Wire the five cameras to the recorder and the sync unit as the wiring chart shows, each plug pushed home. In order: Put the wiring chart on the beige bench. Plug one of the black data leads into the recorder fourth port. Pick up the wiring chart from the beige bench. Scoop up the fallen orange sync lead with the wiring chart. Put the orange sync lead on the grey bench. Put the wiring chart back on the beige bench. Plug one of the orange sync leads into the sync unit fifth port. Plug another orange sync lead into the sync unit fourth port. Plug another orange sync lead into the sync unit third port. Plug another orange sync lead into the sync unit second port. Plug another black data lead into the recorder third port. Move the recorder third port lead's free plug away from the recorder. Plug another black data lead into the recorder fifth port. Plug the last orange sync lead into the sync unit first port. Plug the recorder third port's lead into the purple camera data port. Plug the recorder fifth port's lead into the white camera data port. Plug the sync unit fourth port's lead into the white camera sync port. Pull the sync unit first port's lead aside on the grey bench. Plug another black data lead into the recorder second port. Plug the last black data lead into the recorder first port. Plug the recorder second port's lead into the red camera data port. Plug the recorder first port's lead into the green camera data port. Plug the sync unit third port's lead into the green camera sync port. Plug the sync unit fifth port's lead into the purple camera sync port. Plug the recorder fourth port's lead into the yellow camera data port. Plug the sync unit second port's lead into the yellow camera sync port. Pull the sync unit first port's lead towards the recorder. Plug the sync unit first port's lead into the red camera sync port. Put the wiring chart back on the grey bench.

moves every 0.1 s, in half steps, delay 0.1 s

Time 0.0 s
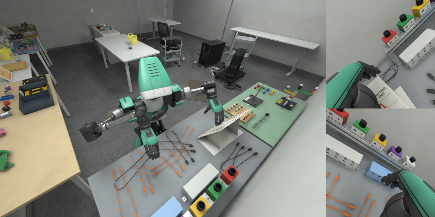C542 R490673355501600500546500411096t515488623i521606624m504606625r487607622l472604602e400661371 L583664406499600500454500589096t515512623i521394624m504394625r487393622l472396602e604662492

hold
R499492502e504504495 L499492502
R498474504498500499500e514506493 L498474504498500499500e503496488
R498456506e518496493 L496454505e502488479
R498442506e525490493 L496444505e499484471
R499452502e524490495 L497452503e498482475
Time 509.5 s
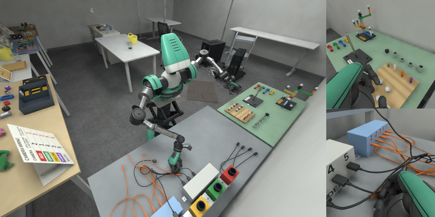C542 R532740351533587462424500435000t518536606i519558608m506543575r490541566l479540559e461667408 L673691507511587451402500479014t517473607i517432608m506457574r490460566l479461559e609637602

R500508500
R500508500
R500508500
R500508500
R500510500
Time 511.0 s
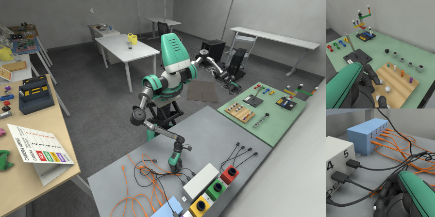C542 R532742351533587462424500435000t518537606i518557608m506543575r490541566l479540559e462668408 L673691507511587451402500479014t517473607i517432608m506457574r490460566l479461559e609637602

R491504518500490500500i499501501
R491504521500490500500
R489502527500490500500
R488504529500490500500
R487504530500492500500
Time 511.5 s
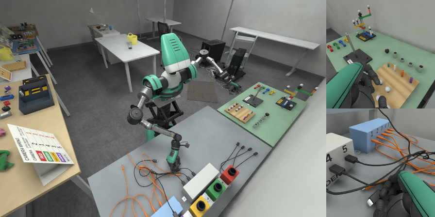C542 R530742356535587465430500429000t518537606i518558608m506543575r490541566l479540559e457668410 L673691507511587451402500479014t517473607i517432608m506457574r490460566l479461559e609637602

R488502529500492500500i500500499
R487500530500492500500
R487502530500492500500
R487504530500492500500
R488506529500490500500
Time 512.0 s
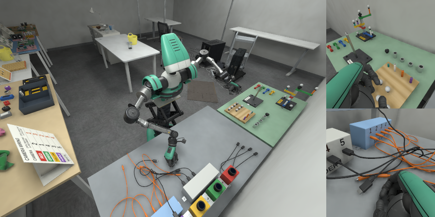C542 R527743364538587467435500424000t518536606i518558608m506543575r490541566l479540559e451667412 L673691507511587451402500479014t517473607i517432608m506457574r490460566l479461559e609637602

R489504527500490500500
R488504526500490500500
R490504523500490500500
R492504517500492500500
R497502510
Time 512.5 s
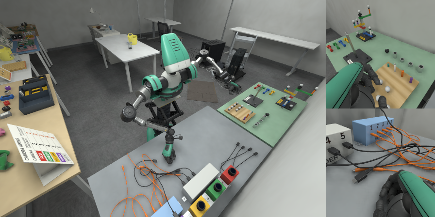C542 R525744370540587470442499419000t518536606i518558608m506543575r490541566l479540559e445667414 L673691507511587451402500479014t517473607i517432608m506457574r490460566l479461559e609637602

hold
hold
R500492500
R497482500
R492466504
R486456509
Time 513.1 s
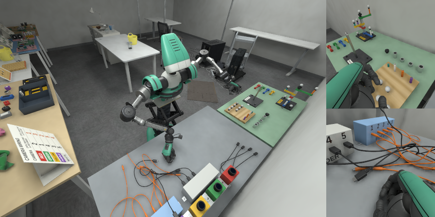C542 R524743371540587471442499418000t518536606i518558608m506543575r490541566l479540559e443667415 L673691507511587451402500479014t517473607i517432608m506457574r490460566l479461559e609637602

R474442518
R466440525
R473458519
hold
hold
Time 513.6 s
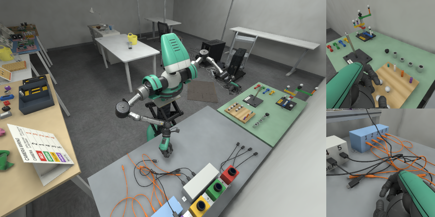C542 R518731375540587471442499418000t518536606i518558608m506543575r490541566l479540559e434663421 L673690507511587451402500479014t517473607i517432608m506457574r490460566l479461559e609637602

hold
hold
Ri500500501
Rt512504502i499508505m500500502r500499501
Rt533519499i496538511m498512532r500498514l500499506
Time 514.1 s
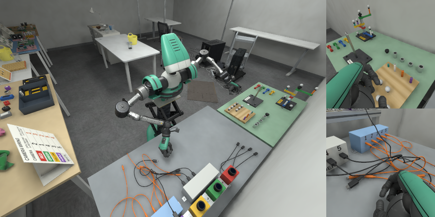C542 R518731375540587471442499418000t518536606i518558608m506543575r490541566l479540559e434663421 L673691507511587451402500479014t517473607i517432608m506457574r490460566l479461559e609637602

Rt544536489i500566502m496556551r496523547l496507529
Rt535549476i506571486m498599530r493575548l487540544
Rt510551468i510546482m500598495r491604514l479576524
Rt495536473i509521485r496583486l484575498
Rt493517485i505503497m501512492r500530486l493541488
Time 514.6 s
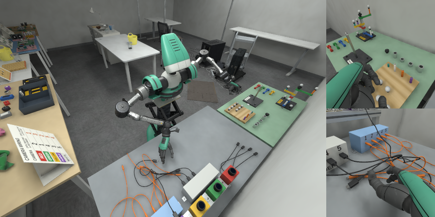C542 R518731375540587471442499418034t569585587i522636605m503633618r483605620l464574605e434663421 L673691507511587451402500479014t517473607i517432608m506457574r490460566l479461559e609637602

Rt498500500i498489510m500493506r501503498l499513490
Rt497485511i491461525m499455521r501473516l500496503
Rt488471515i491430526m500413501r504432511l507461513
Rt475460510i495423513m502408465r506408477l516427496
Rt467457497i499448502m503441454r506430451l517430468
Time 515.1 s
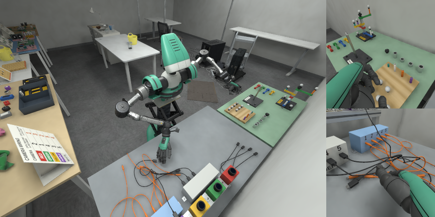C542 R518731375540587471442499418000t556589585i518605624m503603625r484610618l460608597e434663421 L673691507511587451402500479014t517473607i517432608m506457574r490460566l479461559e609637602

Rt475470495m502481467r503469455l507459460
Rt486485494i500496499l505490472
Rt493496495i500496499m500499494r500499493l504500490
R501500498t497498498i500497499m500500495r500500495l501500495
R510502490504504505500t498498499i501497499m500500496l501500498
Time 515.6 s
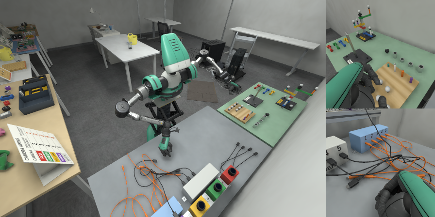C542 R518731375540587471442499418000t523547582i516552626m506544578r490540570l477538562e434663421 L673691507511587451402500479014t517473607i517432608m506457574r490460566l479461559e609637602

R520506480509506512500t499498499i500498499
R529508472512508514500
R533510467510508513500i500499500
R535510467509508512500i500498500e563500467
R535510467509508512500i500499500
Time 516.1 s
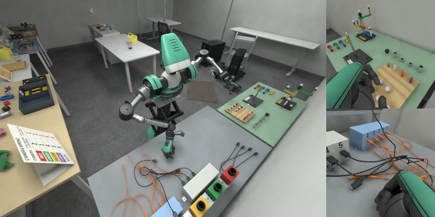C542 R523733370532591475439500421000t522545580i517548624m506544574r490540566l478538560e443664415 L673691507511587451402500479014t517473607i517432608m506457574r490460566l479461559e609637602

R534510465510508510500t499500500
R534510465512508511500i500501500
R532508464510506510500
R532506464507506508500
R528504463
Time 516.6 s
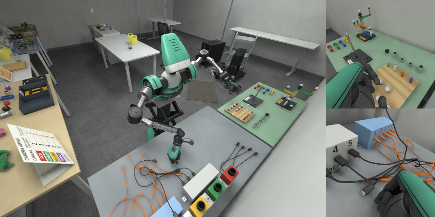C542 R531736362522596482434501425000t521544580i518546624m506544574r490540566l478538560e459665409 L673691507511587451402500479014t517473607i517432608m506457574r490460566l479461559e609637602

R527504465
R523502467499500502500i500502501
R519502472
R515500477e522496497
R512502484
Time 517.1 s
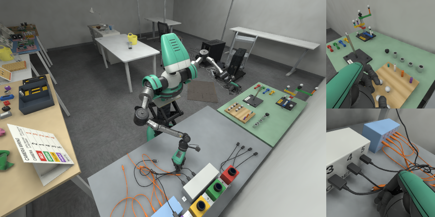C542 R537737353519597483432500427000t521544580i518547624m506544574r490540566l478538560e468666407 L673691507511587451402500479014t517473607i517432608m506457574r490460566l479461559e609637602

R507498490
R502500497
Ri499500500
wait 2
R498500499
R498502496
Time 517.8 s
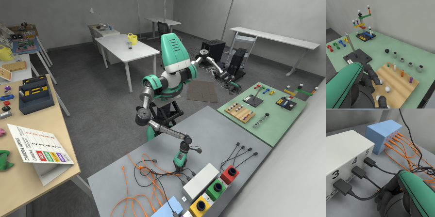C542 R539737351519597482432500426000t521544580i517548625m506544574r490540566l478538560e471666407 L673691507511587451402500479014t517473607i517432608m506457574r490460566l479461559e609637602

R495504494
R494506491
R493506490
R493506492
R495508496
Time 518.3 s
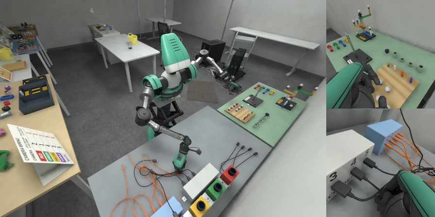C542 R538738349519597482432500426000t521544580i517548625m506544574r490540566l478538560e470666407 L673691507511587451402500479014t517473607i517432608m506457574r490460566l479461559e609637602

R498512499
R500512500
R500512500
R500512500
R500512500
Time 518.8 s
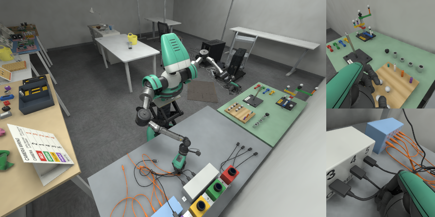C542 R538741349519597482432500426000t521544580i517548625m506544574r490540566l478538560e471668407 L673691507511587451402500479014t517473607i517432608m506457574r490460566l479461559e609637602

R500498500
Ri500501500
R500500500
hold
hold
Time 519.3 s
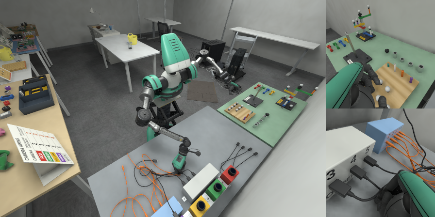C542 R538741348519597482432500426000t521544580i517546624m506544574r490540566l478538560e471668407 L673691507511587451402500479014t517473607i517432608m506457574r490460566l479461559e609637602

hold
R496498502i500502501
R490496503
R484496505
R481498508
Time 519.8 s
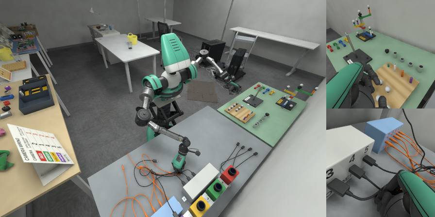C542 R537741349519597482432500426000t521544580i518547624m506544574r490540566l478538560e470668407 L673691507511587451402500479014t517473607i517432608m506457574r490460566l479461559e609637602

R477500513
R475500516
R473500519
R474500521
R477500523
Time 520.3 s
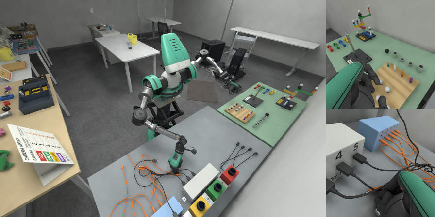C542 R531740352519596482432500426000t521544580i518548625m506544574r490540566l478538560e463667408 L673691507511587451402500479014t517473607i517432608m506457574r490460566l479461559e609637602

R479500524
R481500528
R482498527
R485498529
R487498527
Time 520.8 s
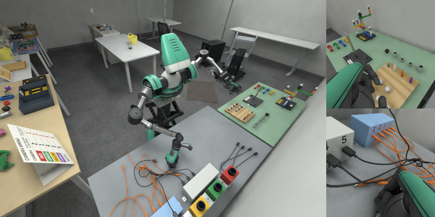C542 R526740358519596482432500426000t521544580i518548625m506544574r490540566l478538560e457667410 L673691507511587451402500479014t517473607i517432608m506457574r490460566l479461559e609637602

R490500530e488492503
R492500527
R496500525
R495498519
R498490506
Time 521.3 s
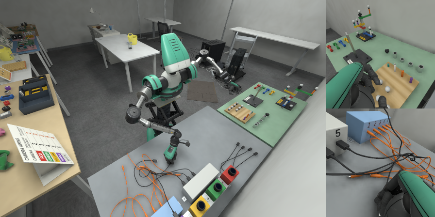C542 R524740365519596482432500426000t521544580i518548625m506544574r490540566l478538560e454666411 L673691507511587451402500479014t517473607i517432608m506457574r490460566l479461559e609637602

R501478496
R502460491
R502442494
R500434497
R500440500
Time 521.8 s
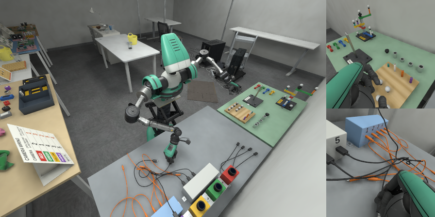C542 R523733365519597482432500426000t521544580i518548625m506544574r490540566l478538560e452664411 L673691507511587451402500479014t517473607i517432608m506457574r490460566l479461559e609637602

R500462500
R500484500
hold
hold
hold
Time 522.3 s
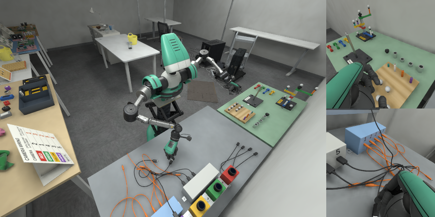C542 R523725365519597482432500426000t521544580i518548625m506544574r490540566l478538560e450662411 L673691507511587451402500479014t517473607i517432608m506457574r490460566l479461559e609637602

Rt500500502i499503501
Rt500498518i498517504
Rt497481539i497537504
Rt495458541i498547500l500501500
Rt495447525i500542495l501501500
Rt497462507
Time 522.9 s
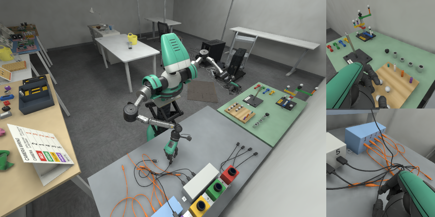C542 R523725365519597482432500426018t518529617i515581629m506544574r490540566l478538560e450662411 L673691507511587451402500479014t517473607i517432608m506457574r490460566l479461559e609637602

Rt499481499
Rt500492498
Rt500496499
R500500500501490498500t500508501i499496501
R496502499498468496500t500515501i500490500
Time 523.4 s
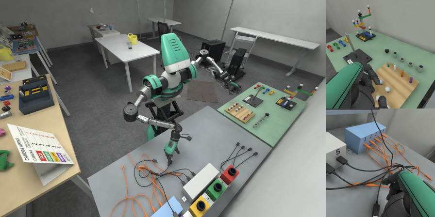C542 R523725365519597482433500426069t515488623i516602625m506544574r490540566l479539560e450662411 L673691507511587451402500479014t517473607i517432608m506457574r490460566l479461559e609637602

R491504498496450492500t500515500i500490500
R488506499496442492500t500510495i500493498
R488506499496442492500t500509489i500492490
R491510498497442490500t500511483i500488482
R491512498498440489500t501510486i501490484
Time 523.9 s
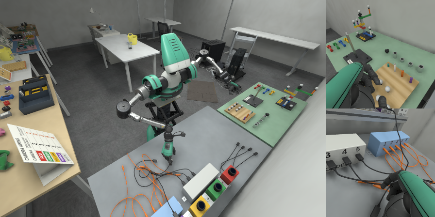C542 R522726365530595490469500405040t515509617i515585621m506544574r490540566l479539560e437661418 L673690507511587451402500479014t517473607i517432608m506457574r490460566l479461559e609637602

R492514497500440490500t501511492i501491491
R490514497500440490500t500506498i500501500
R490514497502440491500t500509498i501491497m500500498r500500498l500500498
R491514496502442491500t500502500i500496500m500499500r500500501l500500499
R494514495503446490500i501497499m500500501r500500501
